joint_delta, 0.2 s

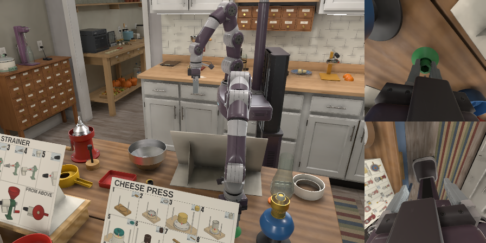R joints -33 0 7 133 0 39 33, 283 -36 1105, 0 0 -100, 0 -100 0, 94. L joints 84 71 17 51 1 41 23, 126 709 816, 0 -1 -100, 96 29 0, 27. Torso joints 781. Base. Camera 235 1528 1588, 8 -91 -40, -100 -8 -1

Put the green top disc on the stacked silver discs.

R501500500501500500499500 L500471505520499505501473 B500500500
